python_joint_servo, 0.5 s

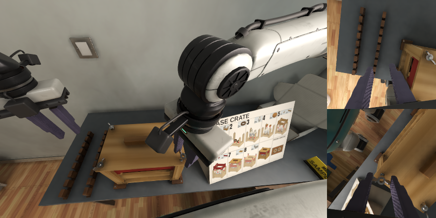R joints 113 33 -91 136 112 -85 -11, 258 -99 261, 0 -1 -100, 93 38 0, 38. L joints 114 55 -99 114 -73 94 -111, 400 240 278, 0 0 -100, 19 -98 0, 34. Torso joints 390. Base. Head -12 46. Camera 149 -17 580, 68 -15 -72, -21 -98 0
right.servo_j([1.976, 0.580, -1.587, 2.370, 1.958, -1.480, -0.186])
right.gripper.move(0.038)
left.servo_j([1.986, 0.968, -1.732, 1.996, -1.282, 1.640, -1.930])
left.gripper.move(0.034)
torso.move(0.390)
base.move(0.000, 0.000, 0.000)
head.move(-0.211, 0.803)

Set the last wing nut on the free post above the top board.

right.servo_j([1.967, 0.574, -1.602, 2.374, 1.936, -1.468, -0.155])
right.gripper.move(0.000)
